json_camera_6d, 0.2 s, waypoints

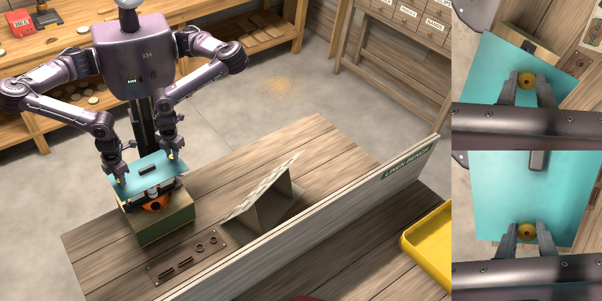R -404 114 1505, 2 68 73, 70 51 -50, 27. L -216 23 1587, 1 68 73, 84 39 -38, 25. Base. Camera 2231, -1 -68 -73
{"right": {"position": [-0.404, 0.114, 1.505], "rotation": [0.714, -0.520, 0.470, 0.700, 0.513, -0.497], "gripper": 0.027}, "left": {"position": [-0.216, 0.023, 1.587], "rotation": [0.543, -0.616, 0.571, 0.840, 0.391, -0.376], "gripper": 0.025}, "base": [0.000, 0.000, 0.000]}

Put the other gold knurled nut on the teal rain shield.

{"right": {"position": [-0.404, 0.116, 1.507], "rotation": [0.839, -0.407, 0.361, 0.544, 0.605, -0.581], "gripper": 0.021}, "left": {"position": [-0.216, 0.024, 1.590], "rotation": [0.699, -0.526, 0.484, 0.715, 0.507, -0.482], "gripper": 0.019}, "base": [0.000, 0.000, 0.000]}
